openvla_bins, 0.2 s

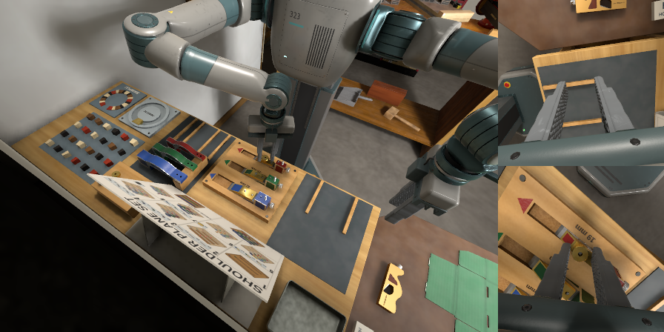R 57 -31 754, -3 58 82, 100 3 2, 31. L 347 104 530, -4 58 81, -53 68 -51, 40. Base. Camera 649, 3 -58 -81

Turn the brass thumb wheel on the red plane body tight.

128 128 128 130 79 57 63 128 128 128 128 128 128 79 128 128 128
